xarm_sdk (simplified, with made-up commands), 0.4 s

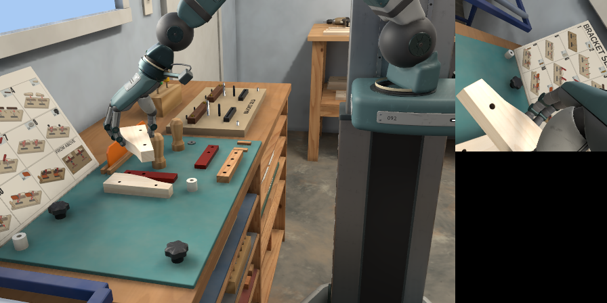R 276 -581 950, -17 -5 -98, 57 -82 -6, 47, tips 15 15 124, 24 76 126, 7 78 125. Base. Camera 1091 -164 1284, -89 -23 -39, -24 97 -3
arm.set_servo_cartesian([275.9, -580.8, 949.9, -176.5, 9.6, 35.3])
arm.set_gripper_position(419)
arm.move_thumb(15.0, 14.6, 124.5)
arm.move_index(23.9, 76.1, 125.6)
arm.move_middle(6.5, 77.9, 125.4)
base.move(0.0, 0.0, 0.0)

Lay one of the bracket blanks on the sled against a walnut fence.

arm.set_servo_cartesian([275.5, -580.4, 950.5, -176.5, 9.6, 35.3])
arm.set_gripper_position(289)
arm.move_thumb(17.1, 42.2, 118.5)
arm.move_index(22.9, 62.5, 122.3)
arm.move_middle(6.4, 64.3, 121.2)
base.move(-119.3, 0.1, -0.1)
